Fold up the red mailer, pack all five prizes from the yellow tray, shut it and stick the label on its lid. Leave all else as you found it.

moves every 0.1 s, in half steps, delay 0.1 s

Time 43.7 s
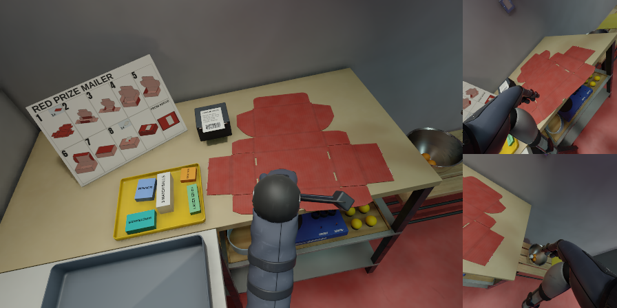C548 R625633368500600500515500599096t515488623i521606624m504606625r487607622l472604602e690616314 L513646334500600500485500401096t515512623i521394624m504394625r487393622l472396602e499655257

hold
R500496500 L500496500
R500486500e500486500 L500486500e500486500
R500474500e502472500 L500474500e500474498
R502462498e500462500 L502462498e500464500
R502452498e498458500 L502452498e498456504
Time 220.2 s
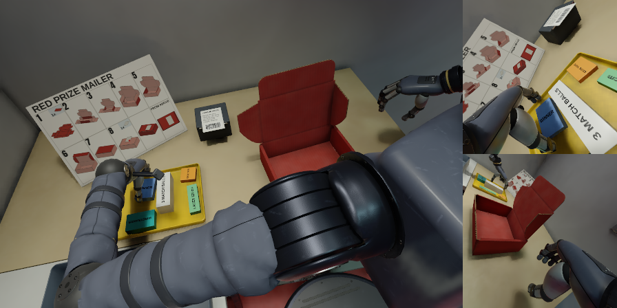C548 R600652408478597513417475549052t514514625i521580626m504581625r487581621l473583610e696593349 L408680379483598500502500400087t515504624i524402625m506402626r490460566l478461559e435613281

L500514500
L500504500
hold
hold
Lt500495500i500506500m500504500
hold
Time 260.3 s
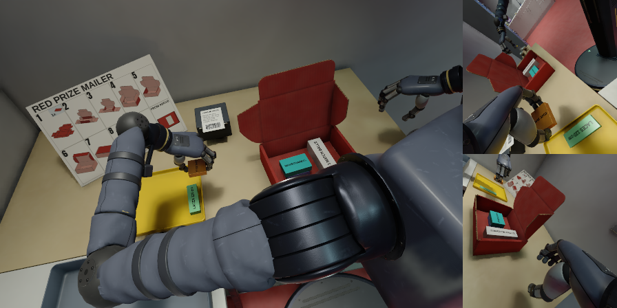C548 R600652408478597513417475549052t514514625i521580626m504581625r487581621l473583610e696593349 L464655375496598517401499485045t515484625i523424625m506424625r490458556l478459551e437618289

L626502509500494498500
L621502513500494498500
L617502516500494498500
L612504524
L610506528502496500500
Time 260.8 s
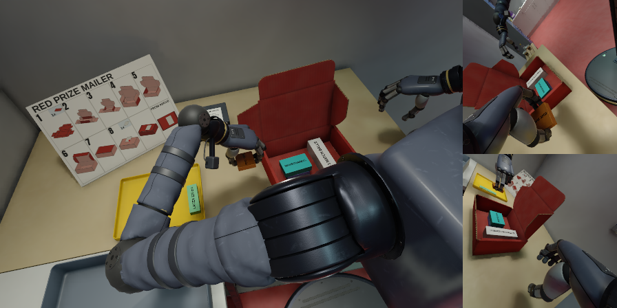C548 R600652408478597513417475549052t514514625i521580626m504581625r487581621l473583610e696593349 L497656379496599517402500480045t515484625i523424625m506424625r490458556l478459551e443628300

L606506531502494500500
L603506533500494498500
L603508533500496498500
L596508531502496500500
L559504519
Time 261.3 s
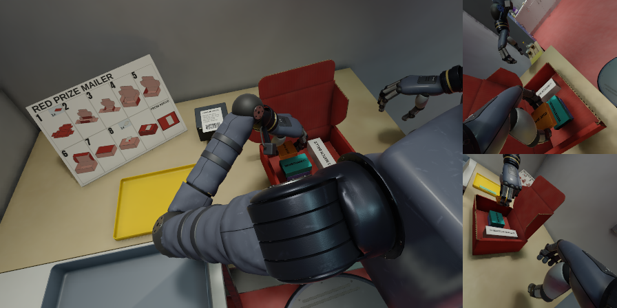C548 R600652409478597513417475549052t514514625i521580626m504581625r487581621l473583610e696593349 L525658388495598517403499475045t515484625i523424625m506424625r490458556l478459551e458637319

hold
L498500498
hold
hold
hold
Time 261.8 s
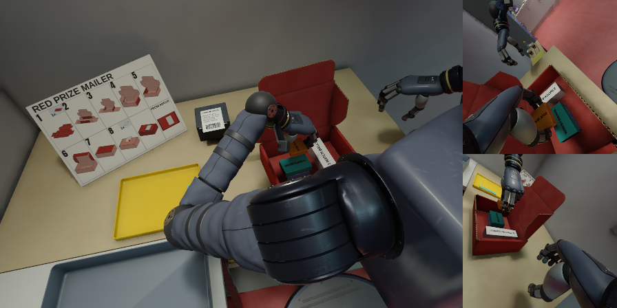C548 R600652408478597513416475549052t514514625i521580626m504581625r487581621l473583610e696593349 L528659389495598517403500475045t515484625i523424625m506424625r490458556l478459551e459638320

L500528502
L498556500
L498562498
L498552500
L500538500
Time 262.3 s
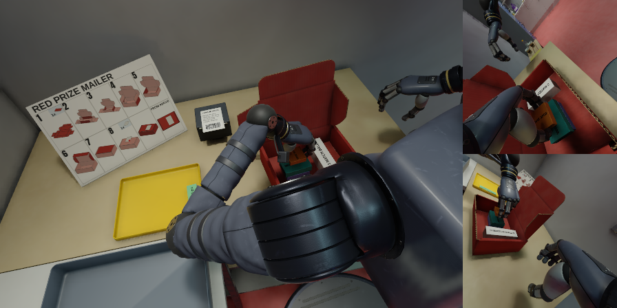C548 R600652408478597513417475549052t514514625i521580626m504581625r487581621l473583610e696593349 L527671389495598517403500475045t515484625i523424625m506424625r490458556l478458551e461641316

L502526500
L500514500
Lt500488498i500505499m500505499r500499500
Lt500496500i500502500m500502500r500499500
Lt500501500i500499500m500499500r500501500
Lt500502500i500498500m500498500r500501500
Lt500503500i500496500m500496500
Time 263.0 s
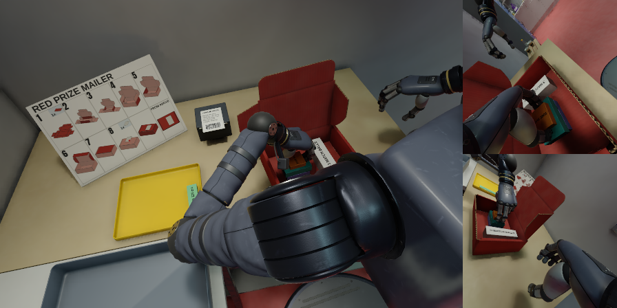C548 R600652408478597513417475549052t514514625i521580626m504581625r487581621l473583610e696593349 L528674389496598518403500475047t515486625i523424625m506423625r490458556l478458551e461642315

Lt500504500i500494500m500496500
Lt501506500i500491501m500494500r500500503l500500503
Lt500504500i501489501r500501504l500501503
Lt500502500i501489500r500501507l501502506
Li501491500l500501503
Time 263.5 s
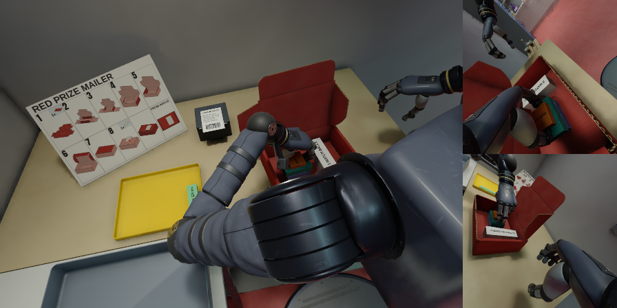C548 R600652408478597513417475549052t514514625i521580626m504581625r487581621l473583610e696593349 L527674389496598518403500475060t515492625i523417626m506416625r490459559l478459553e461642315

L500498500r500501504
L500464500t500499500r500500502l500500502
L492432497498500500500t500497500i500502500m500502500r500500503l501501504e492484517
L447438483496500500500r500500502
L401462467494502499500t500496500i500508500m500504500
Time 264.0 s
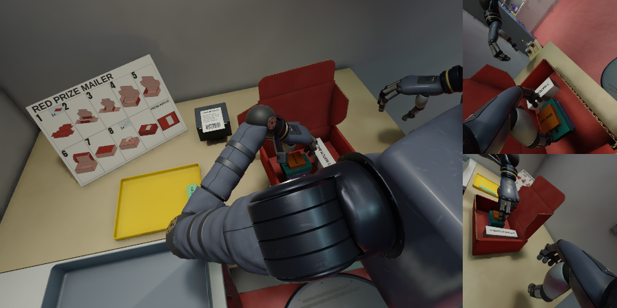C548 R600652409478597513417475549052t514514625i521580626m504581625r487581621l473583610e696593349 L526665388496599517403500475061t515490625i524411626m506416625r490460566l479461559e457638315

L379474459492502497500t500496500i500504500
L375476459492502497500t500496500i500504500m500505500
L377480461492502499500t500497500i500505500
L381484461492502499500t500496500m500503500
L381494461492502499500i500505500
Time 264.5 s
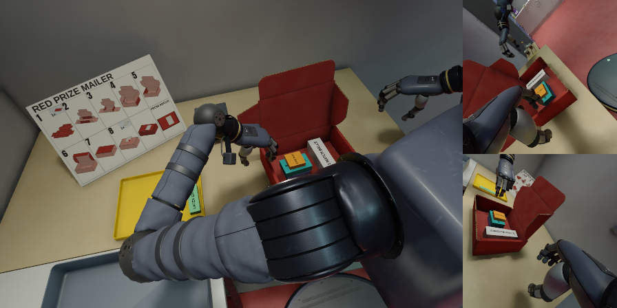C548 R600652408478597513417475549052t514514625i521580626m504581625r487581621l473583610e696593349 L493658377497599510403500477049t515485625i524419626m506422625r490460566l479461560e441624297

L381506461492502499500i500501500m500501500
L383516462490502499500t500494499i500503499m500504499r500500498l500500498
L387522464490502499500t500500499i500502500m500501500r499500500l500500499
L389524464492502499500t500501500m500499500r499500500l500499500
L397524465492502499500r500500501l500500501
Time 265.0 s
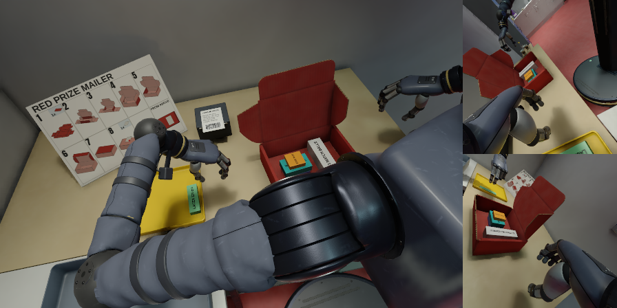C548 R600652408478597513417475549052t514514625i521580626m504581625r487581621l473583610e696593349 L460661366499600503402500479041t515481624i524424625m506425625r490460565l479461559e435614285

L438514478
L481504492
hold
L502500500
L500506502t500495500i500505500m500504500
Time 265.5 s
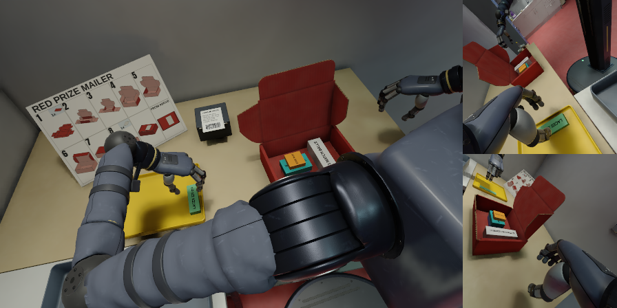C548 R600652409478597513417475549052t514514625i521580626m504581625r487581621l473583610e696593349 L449663362500600500402500480044t515483624i524424626m506423625r490460566l478461560e435613284

L495532514t500488500i500512500m500511500
L492558525t500488500i500513500m500511500
L494564524t500489500i500512500m500512500
L495556516t500496500i500506500m500505500
L497544508t500497500i500503500m500505500
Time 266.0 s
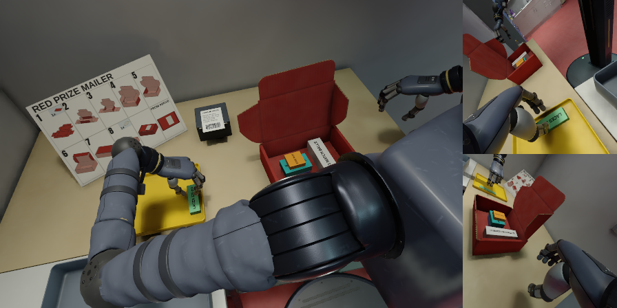C548 R600652409478597513417475549052t514514625i521580626m504581625r487581621l473583610e696593349 L448675367500600500402500479017t515470625i524438626m506436625r490460566l478461560e438620290

L500534502t500500499i500502500m500501500
L500520500t500495498i500504499m500502499r500500499l500500499
L500506500t500497500i500500499m500502500r499500500l501500500
Lt500497499i500501499r500500499
Lt501493498i499503499m500503499r500499498l500499498
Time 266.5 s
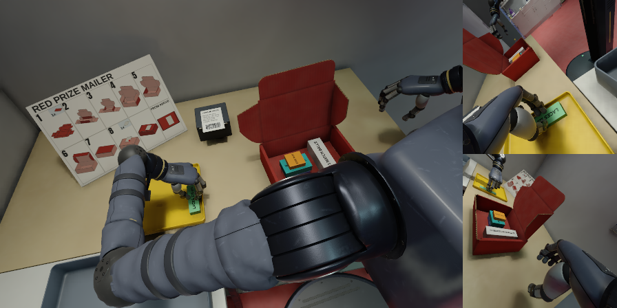C548 R600652408478597513417475549052t514514625i521580626m504581625r487581621l473583610e696593349 L448681367500600500402500480009t515465624i524442625m506440625r490460566l479461559e439622291

Lt501489497i499506499m500505498r500500497l501500497
Lr500500497
L498504500r500500497l501499498
L500500500t499509503i501494501m500496502r500500502l500500502
Lt499510503i501493501r500500502
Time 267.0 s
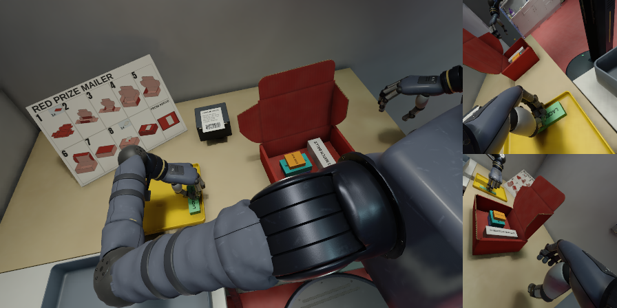C548 R600652408478597513417475549052t514514625i521580626m504581625r487581621l473583610e696593349 L448681367500600500402500480000t516456621i523446624m506445623r490460562l479460556e439622291

Li501493502
Li501494502r500500502l500500502
L500502500t500504501
Lt500502501
L496504500
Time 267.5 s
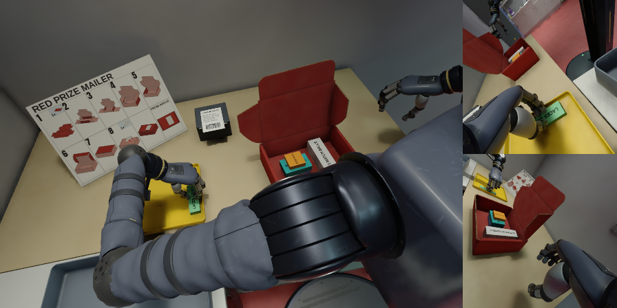C548 R600652408478597513417475549052t514514625i521580626m504581625r487581621l473583610e696593349 L447680367499600500402499479011t515466624i524440625m506441625r490460566l479461560e439622291

L490506499500502498500t500499500
L484506497
L480506496
L476506496i499502500
L476508496i499504499
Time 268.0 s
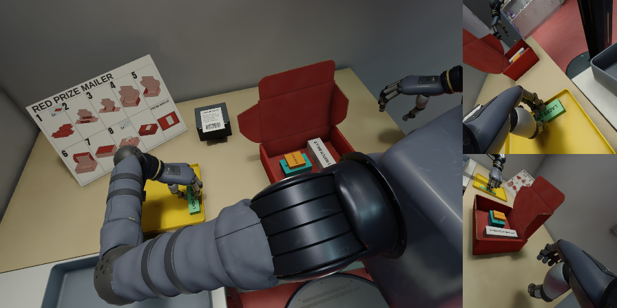C548 R600652408478597513417475549052t514514625i521580626m504581625r487581621l473583610e696593349 L444680367501600501402501480013t515466625i525434627m506441625r490460566l479461560e439622292

L476508496i499506499
L476506494i499507498
L482506496i499507498
Li499506498
L496504500
